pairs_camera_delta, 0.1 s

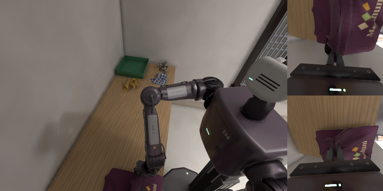R -22 461 881, -36 61 71, 91 40 12, 10. L -64 598 742, -36 61 71, 91 40 12, 7. Base. Camera 1145, 2 -71 -70

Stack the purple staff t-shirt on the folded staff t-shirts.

R: position x=-15 y=-2 z=+1 rotation rx=+0.1 ry=+0.0 rz=+0.0 grip=-4 | L: position x=-16 y=-2 z=+1 rotation rx=+0.3 ry=-0.8 rz=+0.1 grip=-2 | base forward=+0 left=+0 turn_left=+0.0
